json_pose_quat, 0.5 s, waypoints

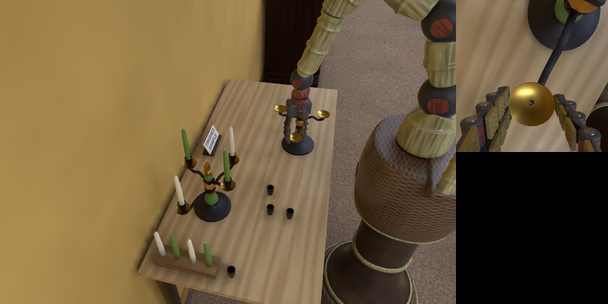R 466 -107 188, 0 0 -100, -85 -52 0, 53. Base. Camera 301 1000 1177, 28 -66 -70, -94 -35 -5
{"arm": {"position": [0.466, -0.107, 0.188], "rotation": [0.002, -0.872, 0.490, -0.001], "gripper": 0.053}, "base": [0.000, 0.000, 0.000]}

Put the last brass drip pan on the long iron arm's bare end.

{"arm": {"position": [0.457, -0.108, 0.176], "rotation": [0.001, -0.872, 0.490, 0.001], "gripper": 0.048}}
